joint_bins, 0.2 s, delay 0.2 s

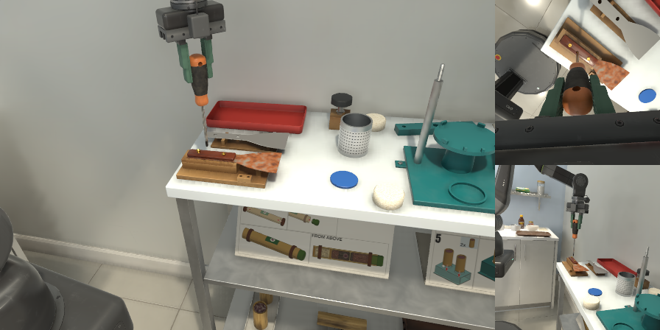R joints 2 26 83 0 71 -54, 525 -82 231, 0 0 -100, 78 -62 0, 31. Torso joints 489. Base. Camera -61 -446 492, 74 34 -58, 39 -92 -5

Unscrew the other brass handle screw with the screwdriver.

129 129 127 128 128 211 0 128 128 128 128
